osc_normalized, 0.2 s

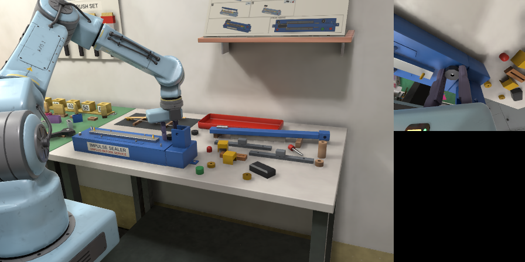R 589 -18 67, 1 1 -100, 69 -72 0, 24. Base. Camera -286 -529 454, 84 41 -35, 42 -90 -5

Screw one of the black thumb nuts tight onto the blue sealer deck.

[-0.030, -0.021, 0.000, 0.001, 0.000, -0.692, 0.59, 0.000, 0.000, 0.000]
